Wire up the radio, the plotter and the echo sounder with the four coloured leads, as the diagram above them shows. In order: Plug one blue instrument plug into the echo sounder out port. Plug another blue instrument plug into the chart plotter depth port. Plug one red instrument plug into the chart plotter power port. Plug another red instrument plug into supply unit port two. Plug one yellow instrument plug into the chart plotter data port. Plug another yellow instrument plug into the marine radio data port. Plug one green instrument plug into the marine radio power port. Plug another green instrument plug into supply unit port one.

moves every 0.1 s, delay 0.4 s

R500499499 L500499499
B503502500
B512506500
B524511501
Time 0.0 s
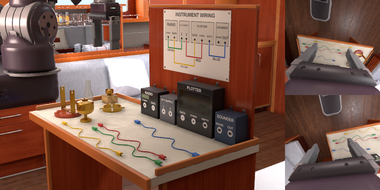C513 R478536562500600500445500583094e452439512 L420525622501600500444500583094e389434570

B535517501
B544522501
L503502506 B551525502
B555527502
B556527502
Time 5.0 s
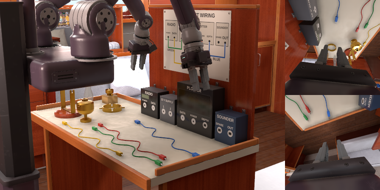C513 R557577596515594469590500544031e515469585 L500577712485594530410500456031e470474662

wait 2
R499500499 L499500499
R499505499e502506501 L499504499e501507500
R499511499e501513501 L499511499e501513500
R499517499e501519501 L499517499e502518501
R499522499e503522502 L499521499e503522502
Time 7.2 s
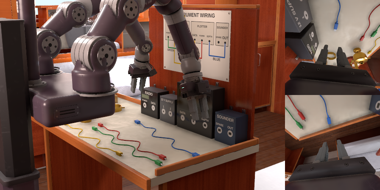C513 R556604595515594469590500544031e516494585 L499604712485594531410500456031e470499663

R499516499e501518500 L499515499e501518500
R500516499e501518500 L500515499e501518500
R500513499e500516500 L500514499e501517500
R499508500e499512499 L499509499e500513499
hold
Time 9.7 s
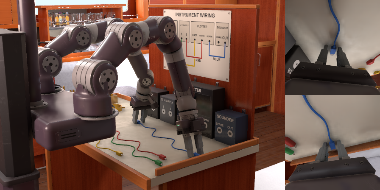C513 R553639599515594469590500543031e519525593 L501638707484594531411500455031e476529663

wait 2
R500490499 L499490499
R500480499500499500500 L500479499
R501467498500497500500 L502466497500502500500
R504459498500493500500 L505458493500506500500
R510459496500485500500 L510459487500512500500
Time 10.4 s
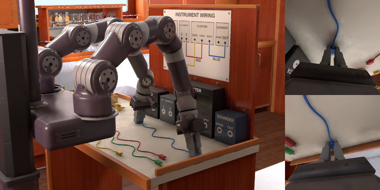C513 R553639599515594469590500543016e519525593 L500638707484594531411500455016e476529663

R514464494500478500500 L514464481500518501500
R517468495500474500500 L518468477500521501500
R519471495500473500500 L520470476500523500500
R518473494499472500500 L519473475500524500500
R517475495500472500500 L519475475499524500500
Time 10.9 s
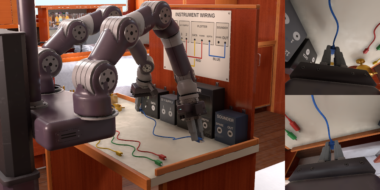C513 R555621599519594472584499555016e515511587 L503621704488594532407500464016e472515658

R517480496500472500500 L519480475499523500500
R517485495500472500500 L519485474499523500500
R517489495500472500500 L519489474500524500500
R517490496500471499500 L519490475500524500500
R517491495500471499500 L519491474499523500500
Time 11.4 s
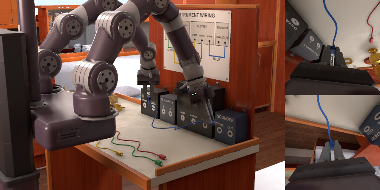C513 R565606596530594485545499589016e512499576 L513606691502594535400500507016e468503647

R516491495500471500500 L518491474499523500500
R515491495500471500500 L518492474499524500500
R515491497500472500500 L519493474499523500500
R511495504500475500500 L522496473499520499500
R506501514500479500500 L526502473500517499500
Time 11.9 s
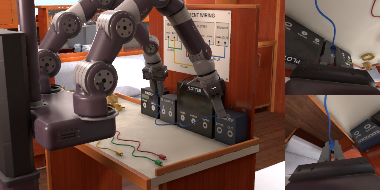C513 R575600593534594503493499600016e514495568 L524599677517594531413499549016e467498640

R498510529500487499500 L533510473500511500500
R492518542501494499500 L540518472500505500500
R489523547 L542523473
R489525546500499500500 L539526477
R492526536 L530527485
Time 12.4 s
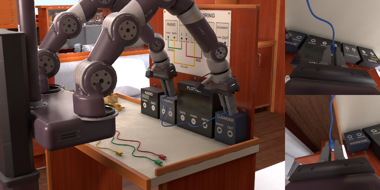C513 R582597594529594518448499585016e519496564 L536597662527594521439500579016e469498635

R497526524 L520526493
R500521512 L511520498
R501514505 L505513502
L501506502500500499500
R498501500
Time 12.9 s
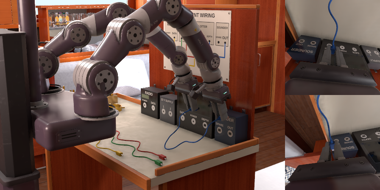C513 R579610617528594519443500582016e522507578 L557610649527594520443499582016e485515629

hold
hold
R499499500
hold
L498499501
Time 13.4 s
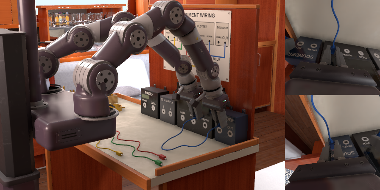C513 R580617620528594520443499582016e524513581 L561617649529594520443500582016e488522629

R499499501 L498499501
hold
hold
hold
R499503500 L499505500
R500510500 L498511501
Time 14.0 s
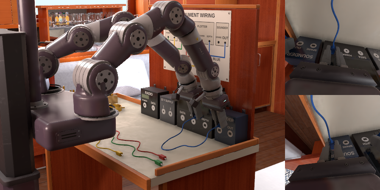C513 R580617620528594520443499582016e524513581 L560617649529594520443500582016e488522629

R501517501 L498517501
R502520502 L499520501499500499500
R503517502 L501517502
R504511503 L502512503
R504504504 L503505504
R505500504 L504501504
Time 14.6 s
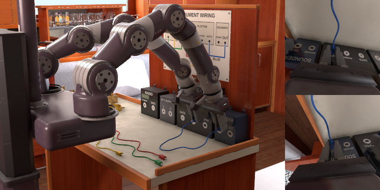C513 R581622621528594520443499582016e526516582 L560621649528594520443500582016e489525630

R506499505 L506499505
R506499505 L506499506
R505498505501499499500 L505499505
R505499504501499499500 L505499504
hold
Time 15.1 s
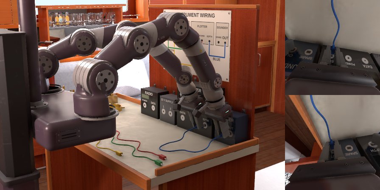C513 R584627622528594520443499582016e528522584 L562627651529594519443501582016e491531631

R502498503
hold
hold
R505499505 L506500505
R509499507501500498500 L509500507501500498500
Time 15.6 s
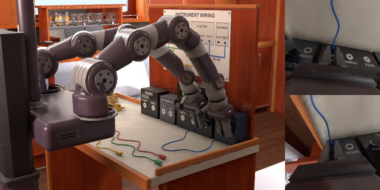C513 R586628624527594520443499582016e529525585 L564627652528594519443501582016e492534632

R511499509 L511500509
R513499511502500498500 L512500509
R511499509 L511500509
hold
hold
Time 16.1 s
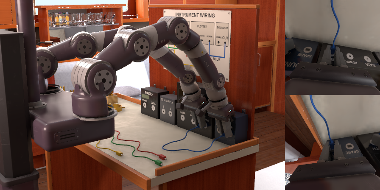C513 R586628624527594520443499582016e530526585 L565627653528594519443501582016e492535633

R507499506 L508500506
R504499504 L504500503
R501499502501500499500 L500500501
R498499500500500499500 L498499499500500499500
R497499500 L497499499500500500500
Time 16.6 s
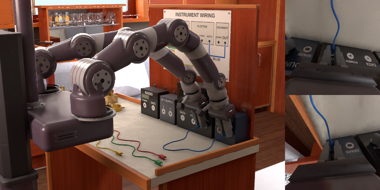C513 R587628624527594520443499582016e530527585 L565627653528594519443501582016e493537633

hold
hold
R498499500500499501512 L497499499500500500512
hold
R498499500500500500500
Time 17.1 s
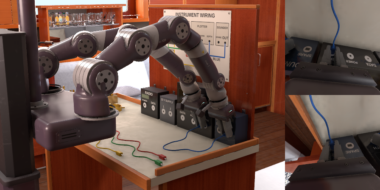C513 R587628624529594520443500582016e529525585 L566627653529594519443501582016e492534632

hold
R498497499 L499498500
R498493499 L499493500
R498486499 L497487499
R494475497500501499500 L492475499500499500500
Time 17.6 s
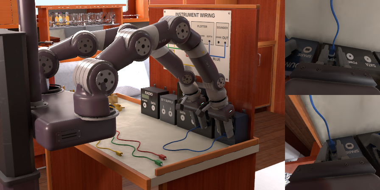C513 R586628624528594520443499582028e529525585 L565627653529594519443501582028e492533632

R489466493500504499500 L484467500500497500500
R481468489500510500500 L470469507500491500500
R476476487500517500500 L457476516500484500500
R473484485499521500500 L449483523499480500500
R471489484499523501500 L445489526499478501500
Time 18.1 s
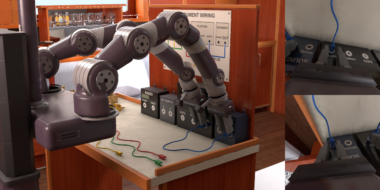C513 R585622624529594520443500582028e527519583 L564622653529594519443501582028e490528632

R470490484500524501500 L443491527500477501500
R470490483500525500500 L443490526500476501500
R470490482499525500500 L442490526500476501500
R470491483499524501500 L442491526500476501500
R470495483500524501500 L443495526500477501500
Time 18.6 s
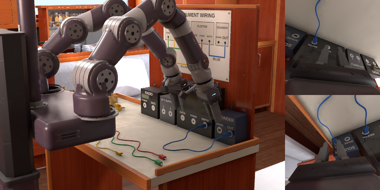C513 R573610617533594511471499596028e516505581 L542610662523594526422502562028e478509634

R470500483500525501500 L443500526500477501500
R469506483499525501500 L443505525500476501500
R469510483499524500500 L443509525500476501500
R470511483500524500500 L443511525500477501500
R470511484500524501500 L443512524500477501500
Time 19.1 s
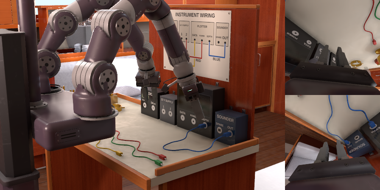C513 R557605608534594495516499599028e505498579 L512606676510594533403502524028e465498640

R469512484500524501500 L443511524500477501500
R469512484500523500500 L444511523501477501500
R471513484500521500500 L448513521501479501500
R475514486500519501500 L455514519500481501500
R484513491500513501500 L471513512500487501500
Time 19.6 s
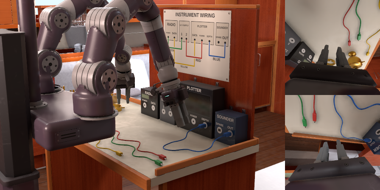C513 R540611600528594481559499581028e500499581 L481611691495594533402501481028e455498649

R492512495500506501500 L485512505501493501500
R497507497 L494507502
hold
hold
hold
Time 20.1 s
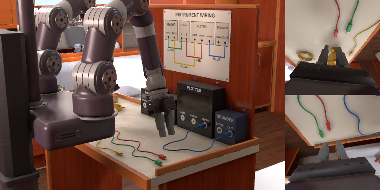C513 R527618593519594472584499555028e498502584 L457618702483594528414500448028e447502659

hold
R501500499 L500499498
L501499498
hold
Re504497506 Le505494509
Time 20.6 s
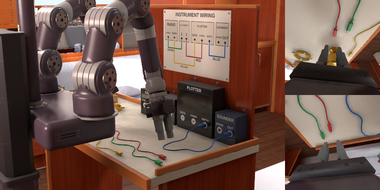C513 R526620593518594472585500553028e498503585 L455620702482594529416500446028e447504660

hold
hold
R497507501 L501507495
R494516504500501499500 L503516491
R492526507 L505524489
